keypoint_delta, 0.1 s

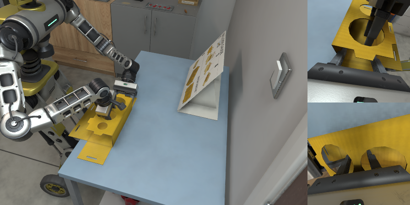R -150 713 739, 11 94 33, -21 35 -91, 48. L -114 720 797, -19 59 -78, -97 0 24, 70. Base. Camera 1537, 4 65 76, 100 -6 0

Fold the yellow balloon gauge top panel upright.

R501512499500498505498502497 L499494505520511505483512514 B500500500
